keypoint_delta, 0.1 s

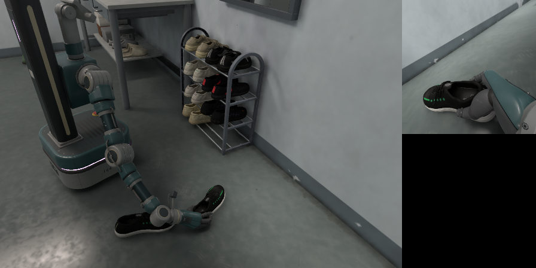R 26 1018 838, 42 51 75, 87 1 -50, 67, tips 18 8 126, 22 89 128, 4 90 126, -14 89 123, -29 92 108. Base. Camera 1057, 1 57 82, 100 -2 0

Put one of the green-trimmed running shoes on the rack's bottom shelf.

R499501500515500493486501509t503525497i500497500m500484500r501483498l497482503 B500500500
